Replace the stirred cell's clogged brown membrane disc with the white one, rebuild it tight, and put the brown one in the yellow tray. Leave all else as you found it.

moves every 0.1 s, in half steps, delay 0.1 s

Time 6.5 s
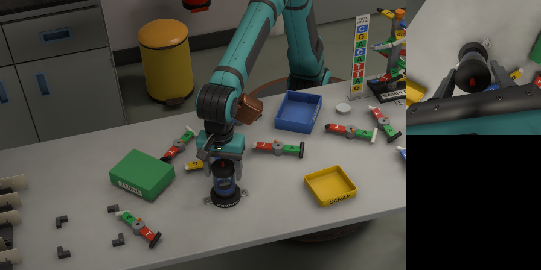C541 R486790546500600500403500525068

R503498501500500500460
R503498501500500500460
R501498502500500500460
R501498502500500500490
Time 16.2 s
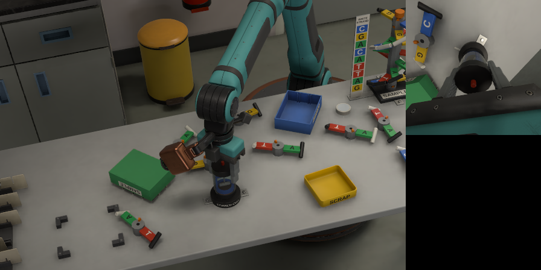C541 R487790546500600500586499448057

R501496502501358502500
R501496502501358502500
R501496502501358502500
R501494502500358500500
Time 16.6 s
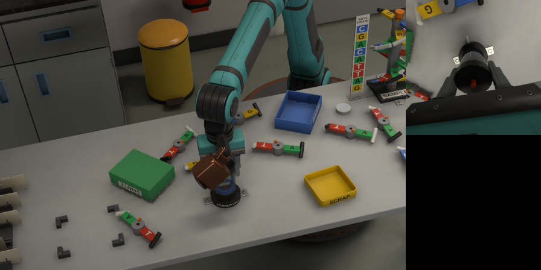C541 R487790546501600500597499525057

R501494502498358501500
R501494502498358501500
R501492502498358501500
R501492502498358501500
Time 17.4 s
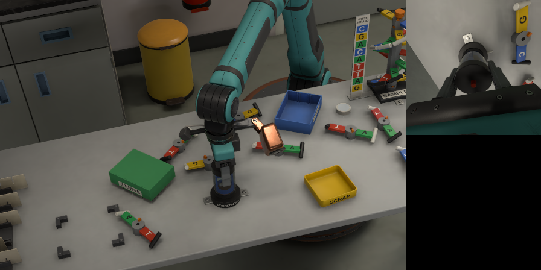C541 R487789546500600501474499597057

R501490502500378500500
R501490502499402498500
R501490502499438498500
R501490502499468498500
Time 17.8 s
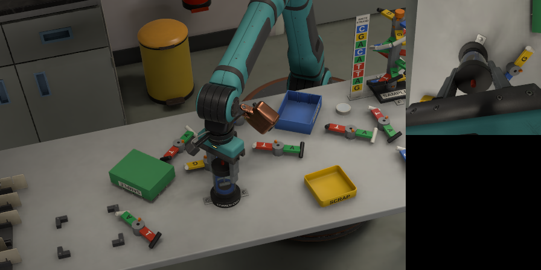C541 R487789546500600500420499560057

hold
hold
hold
hold
R503494501499504498510
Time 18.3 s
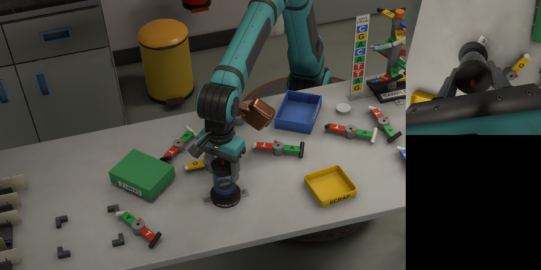C541 R487789546500600500415499553057

R503496501499512498500
R503498501499532498500
R500504500500556500500
R501502502500588500500
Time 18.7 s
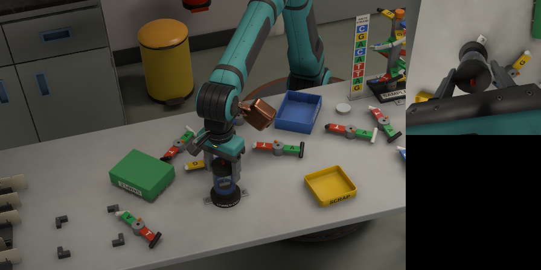C541 R487789546500600500420500560067

R501498502500616500500
R503498501500632500500
R503496501500640500500
R503498501500642500500
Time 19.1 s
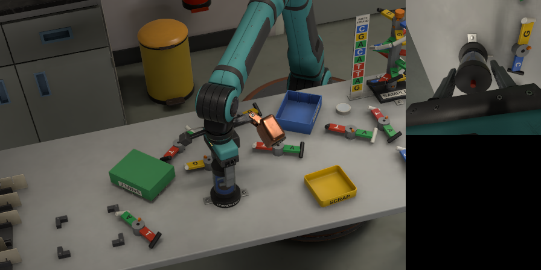C541 R486789546500600500470500596067

R501498502498642501500
R501498502498642501500
R501498502498642501500
R503496501500642500500
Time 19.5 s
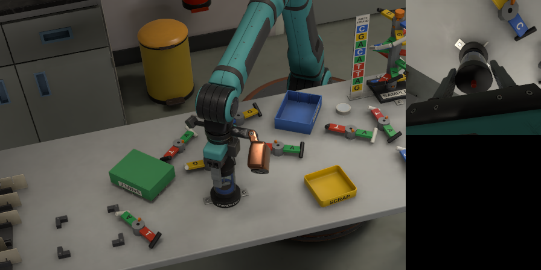C541 R486789546500600500547500588067

R503496501500642500500
R503496501500642500500
R502498504501642502500
R502498504501642502500
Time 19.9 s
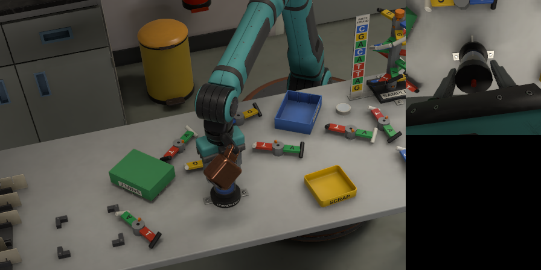C541 R487789546501600500596499528067

R501498502501642502500
R503496501499642503500
R503496501499642503500
R503496501500642500500
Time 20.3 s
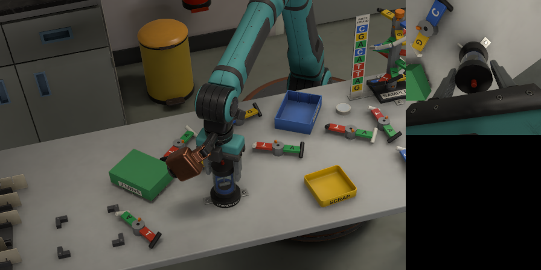C541 R486789546500600500587500451067

R503498501500642500500
R501498502500642500500
R501498502501638502500
R501496502501622502500
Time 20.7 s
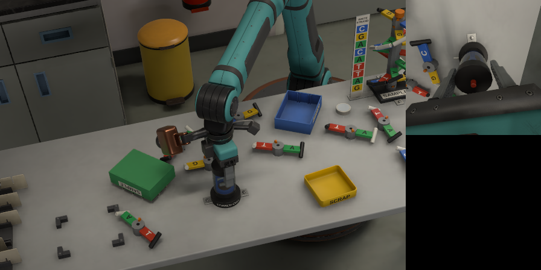C541 R487789546500600500526500404067

R503496501500600500460
R503498501500568500460
R503498501500536500460
R503498501500494500490
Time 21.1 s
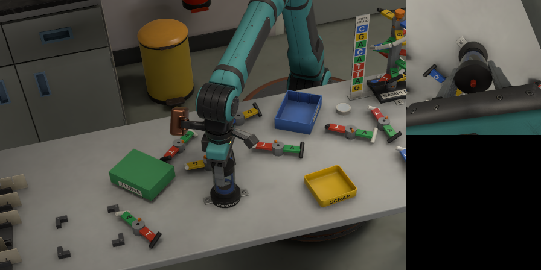C541 R487789546500600500473500404057

R503498501500454500490
R501496502500414500490
R501496502500384500500
R501496502500368500500
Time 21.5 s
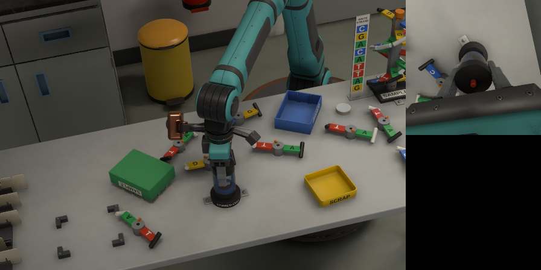C541 R487789546500600500498500400057

R501496502500360500500
R503496501500358500500
R503496501500358500500
R501494502500358500500
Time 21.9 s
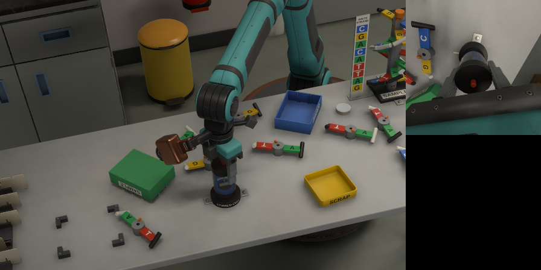C541 R487789546500600500569500427057

R501494502500358500500
R501494502500356500500
R503494501500356500500
R501494502500356500500
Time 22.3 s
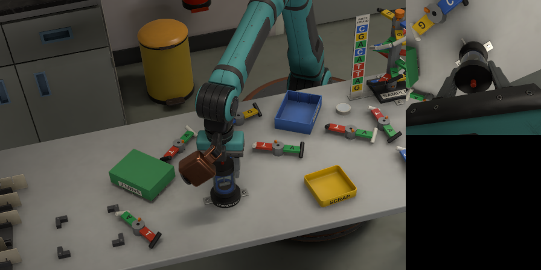C541 R487789546500600500600500498057

R501494502500358500500
R501494502500358500500
R503494501500362500500
R503494503500378500500
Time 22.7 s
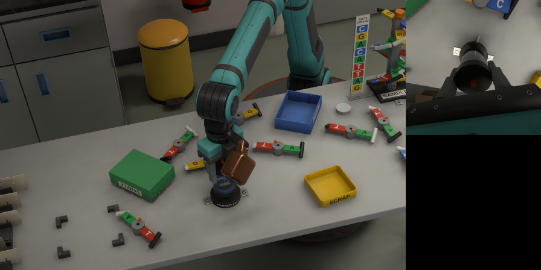C541 R487788546500600500571500570057

R501496502500400500500
R501496502499436498500
hold
hold
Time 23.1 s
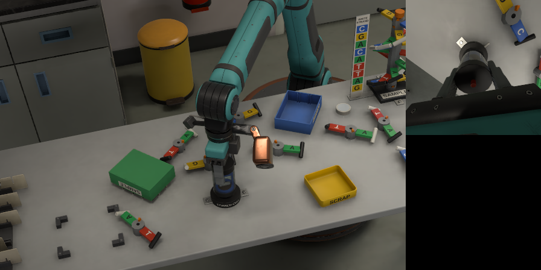C541 R486788546500600500526500597057

hold
hold
R503484503501496502500
R503470503501492502500
R503450501500484500500
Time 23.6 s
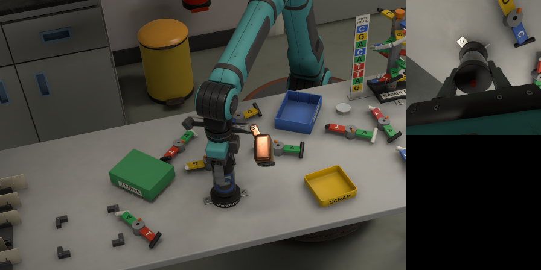C541 R487787546500600500523500597057

R501434502500480500500
R501424502500476500500
R501422502500476500500
R503432501500480500500
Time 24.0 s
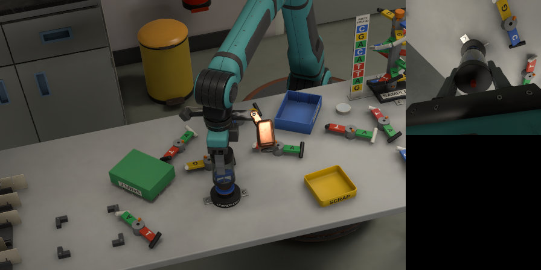C541 R487778546500600500512500599057

R501446502500484500500
R501466502
hold
hold
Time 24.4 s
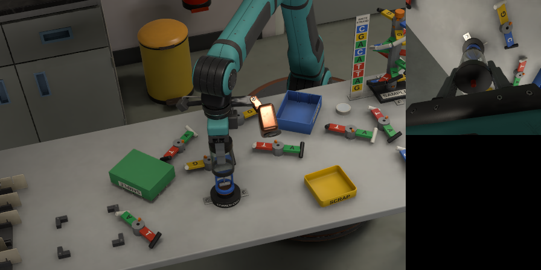C541 R486770546500600500503500600057

R503496501
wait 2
R489498500500502500500
R473498499500508500500
R441502496500516500500
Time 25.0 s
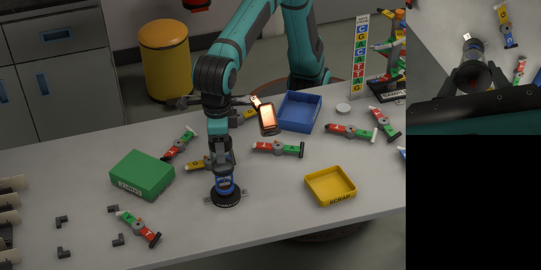C541 R486769546500600500503500600057

R415504492500524500500
R393508491500530500500
R384514491500534500500
R393536491501536502500
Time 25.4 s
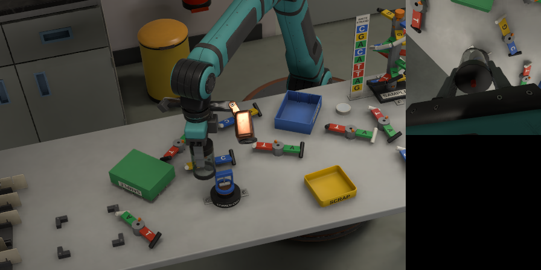C541 R472771544501600500516500599057

R409560493499540503500
R440588494499540503500
R471602498499536503500
R489598500500528500500
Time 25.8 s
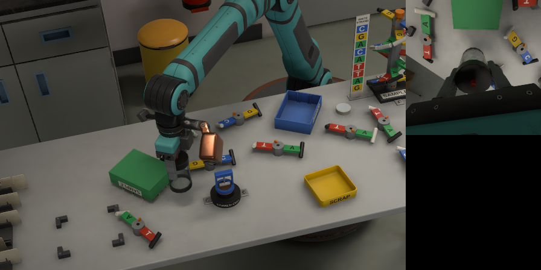C541 R458781543500600500537500593057

R499582503500520500500
R501554502
R503534501
hold
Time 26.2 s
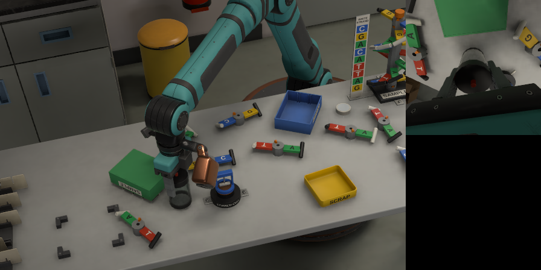C541 R457794543500600500547500588057

hold
hold
R503498501500500500516
hold
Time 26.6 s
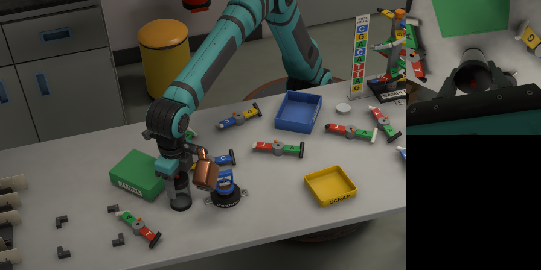C541 R457796543500600500548500588057

hold
hold
R501494502
R501482502
R501464502
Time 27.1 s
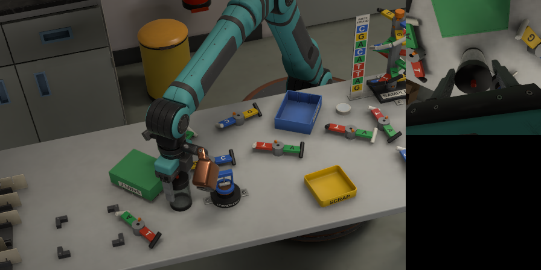C541 R457796543500600500548500588073

R503438501497502499500
R505422502496506495500
R509420500492514488500
R513432501487522482500
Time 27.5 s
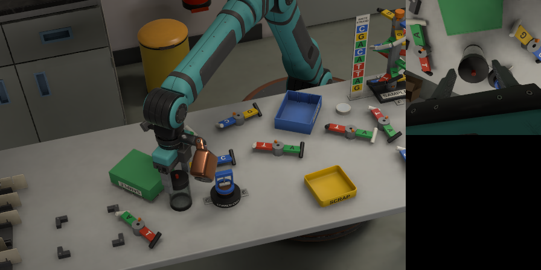C541 R458787543502600499549500587073

R525454502482530475500
R537470505481534471500
R550482508479534472500
R557490509477534473500
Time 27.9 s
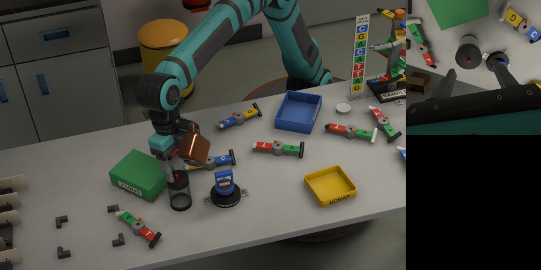C541 R461780543514598489562500578073

R561492510476534476500
R561494510474534477500
R560494510472534477500
R557494509470534478500
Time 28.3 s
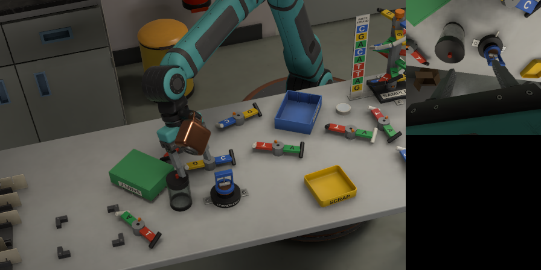C541 R471779544524593472576500565073

R557492509469534481500
R557492509469534481500
R554492508468534484500
R552496509468534484500
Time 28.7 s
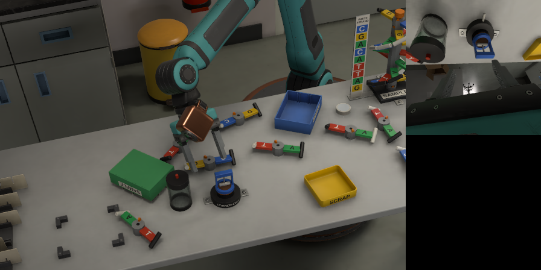C541 R480778545527584453587500549073

R543502507467534486500
R533510505468534488500
R521520502469532490500
R511524500474528492500
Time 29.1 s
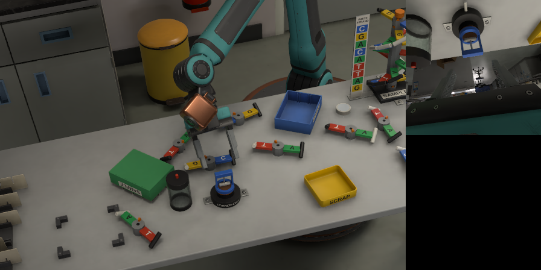C541 R486779546522572434595500532073

R504518500482518495500
R502510499490510498500
hold
hold
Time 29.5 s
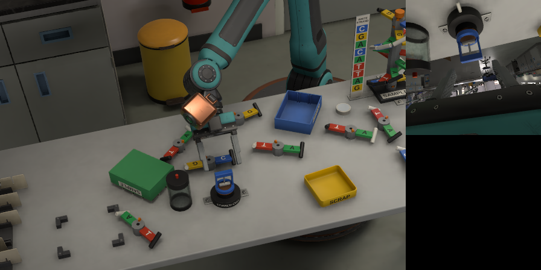C541 R487782546517564425598500522073

hold
hold
R503506497500500500489
R505518491
R505536487
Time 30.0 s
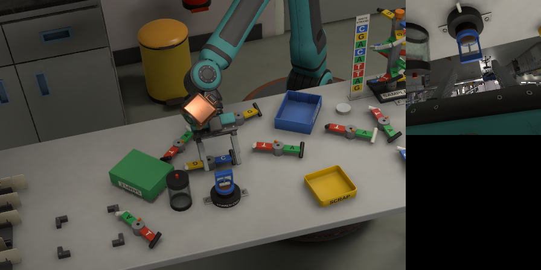C541 R487782546517564425598500522062

R505548487
R503546492
R503536497
R503520501
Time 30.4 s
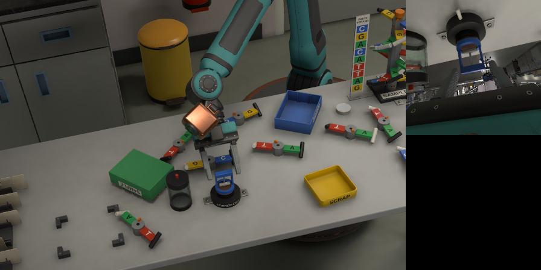C541 R487789543517564425598500522062

hold
hold
R501498502501500502479
hold
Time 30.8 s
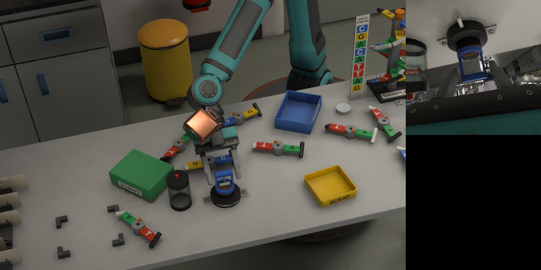C541 R487792543517564425598500522062

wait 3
R503496501500500500496
hold
hold
R501484502500502500500
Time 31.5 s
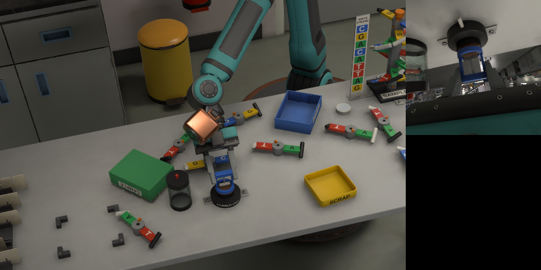C541 R487792543516565425598500522045

R504472500500506500500
R520458495498514501500
R541452488498524501500
R570462479498532501500
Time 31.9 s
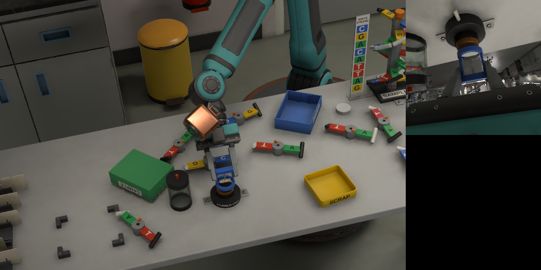C541 R488788543513564425598500517045

R593476473500536500500
R603494471500536500500
R601506470500536500500
R580528477500536500500
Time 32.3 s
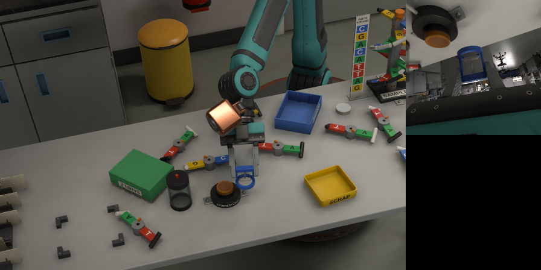C541 R502785538499565424600500498045

R554554484500536500500
R529572491498532501500
R514574498498526501500
R504560500
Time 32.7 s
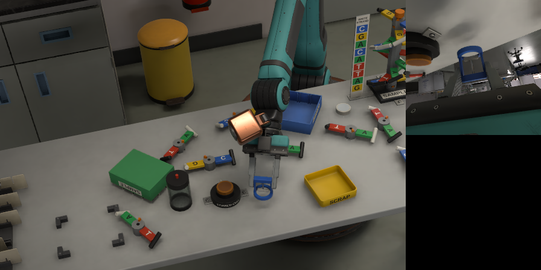C541 R511794536484564425598500479045

R503540501500510500500
R499524503
hold
hold
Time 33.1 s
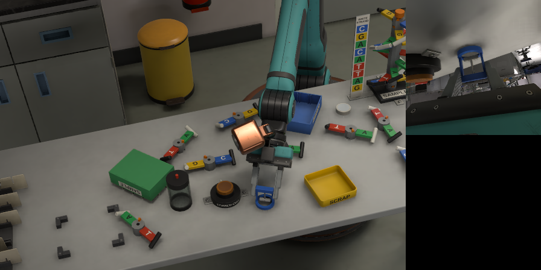C541 R511801536479564426596500473045

hold
R501498502
hold
R501498502499500498510
R501498502499500498508
hold
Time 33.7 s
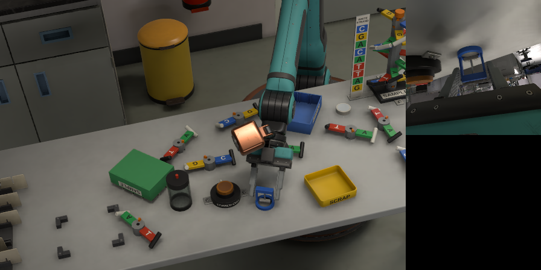C541 R511801536479564426596500473055

hold
R501496502
R501486502
R501470502
R501444502
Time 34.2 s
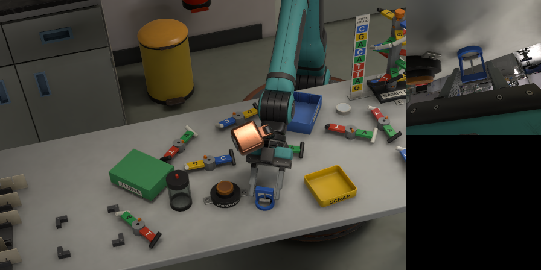C541 R511801536480564426596500473053

R497422503503502501500
R476420511506504499500
R447430519512510497500
R417458529515512495500
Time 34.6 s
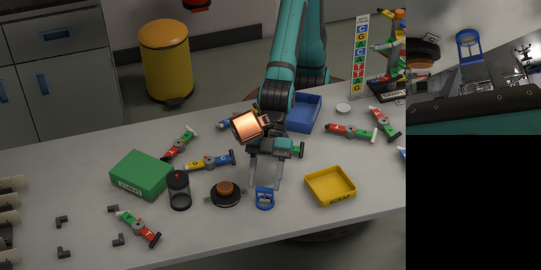C541 R510791536479565427596500472053

R396480536517514494500
R390504539519514494500
R396522538519514494500
R425532529515512495500
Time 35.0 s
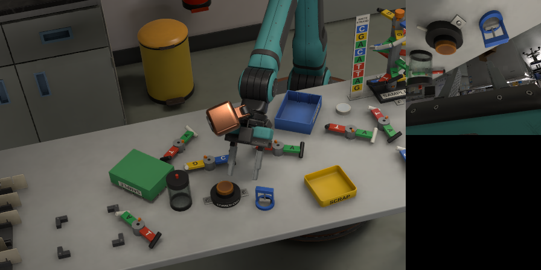C541 R496787541477572435594500466053

R456534520512510497500
R483526510
hold
R501504502
